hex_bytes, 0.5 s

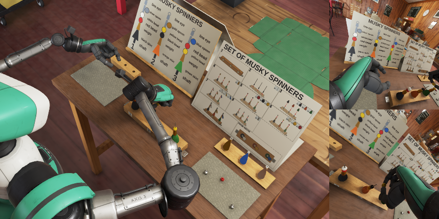R -16 1020 786, 0 100 0, 72 0 69, 3, tips 18 34 106, 18 58 108, 6 45 65, -10 42 57, -22 41 52. L -190 1003 993, 68 50 -54, -62 0 -78, 14, tips 15 -27 124, 15 -68 126, 6 -43 74, -10 -40 66, -21 -39 60. Base. Camera 1181, 0 80 60, 100 -1 0

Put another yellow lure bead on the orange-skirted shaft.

831800800800800800FE6800800800800800800800800800800800800800800800800800800800800800DA9800800800800800800800800800800800800800800800800800800
